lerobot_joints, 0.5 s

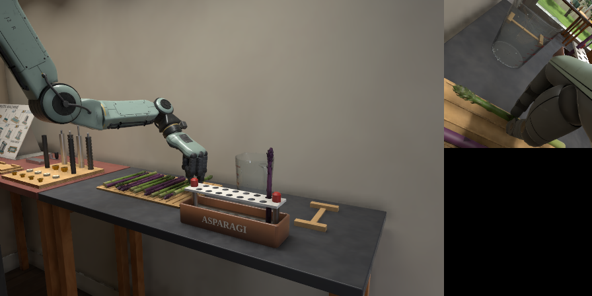R joints 42 20 70 141 88 -92, 391 -460 52, -2 -3 -100, -64 -77 4, 0, tips 19 45 149, 21 70 151, 8 53 78, -13 51 69. Torso joints 771. Base. Camera -639 -500 354, 98 -5 -18, -5 -100 0
{"j1.pos": 42.4, "j2.pos": 19.6, "j3.pos": 70.4, "j4.pos": 140.9, "j5.pos": 88.1, "j6.pos": -91.9, "grip.pos": 0, "thumb_x.pos": 18.8, "thumb_y.pos": 44.7, "thumb_z.pos": 148.8, "index_x.pos": 21.4, "index_y.pos": 69.6, "index_z.pos": 150.6, "middle_x.pos": 8.4, "middle_y.pos": 53.5, "middle_z.pos": 78.1, "ring_x.pos": -13.3, "ring_y.pos": 50.7, "ring_z.pos": 69.2, "t1.pos": 771.1, "forward.pos": 0.0, "left.pos": 0.0, "turn_left.pos": 0.0}

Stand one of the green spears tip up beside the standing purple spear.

{"j1.pos": 42.5, "j2.pos": 16.2, "j3.pos": 79.1, "j4.pos": 137.6, "j5.pos": 88.7, "j6.pos": -85.4, "grip.pos": 0, "thumb_x.pos": 20.3, "thumb_y.pos": 52.0, "thumb_z.pos": 146.9, "index_x.pos": 22.3, "index_y.pos": 62.7, "index_z.pos": 148.6, "middle_x.pos": 8.4, "middle_y.pos": 53.4, "middle_z.pos": 77.9, "ring_x.pos": -13.3, "ring_y.pos": 50.7, "ring_z.pos": 69.0, "t1.pos": 771.1, "forward.pos": 0.0, "left.pos": 0.0, "turn_left.pos": 0.0}
